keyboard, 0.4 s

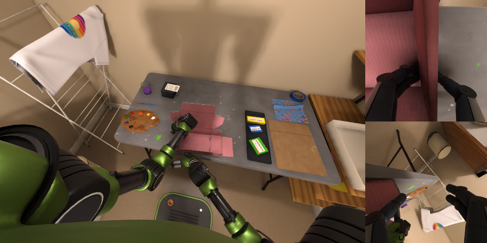R -53 792 273, -77 50 39, -61 -43 -66, 79, tips 0 -49 145, 12 47 147, -12 47 146. L -24 868 458, 4 100 4, -96 2 27, 25, tips 0 21 146, 12 -22 147, -12 -19 147. Base. Camera 1650, 0 83 55, 100 0 0

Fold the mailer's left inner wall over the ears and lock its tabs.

R> d4 f9 w18 L> f6 x16 thumb 0 -1 0 index 0 2 0
